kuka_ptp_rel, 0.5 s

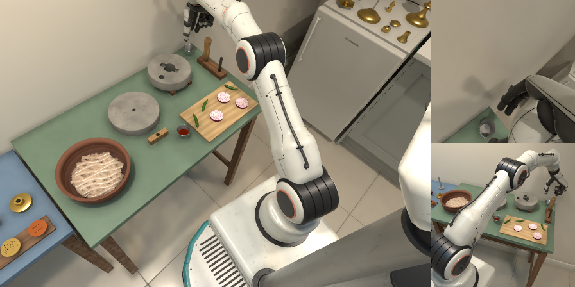R joints 9 56 46 -39 62 42, 884 -168 126, 5 15 -99, 58 -81 -10, 60, tips 21 26 177, 34 107 179, 9 107 178, -14 57 94, -30 55 85. Torso joints 525. Base. Camera 8 381 886, 39 -37 -84, -55 -83 11

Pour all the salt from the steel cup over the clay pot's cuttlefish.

PTP_REL {A1 -0.20, A2 4.83, A3 -2.84, A4 -0.82, A5 -1.64, A6 1.75}
GRIP(60.5)
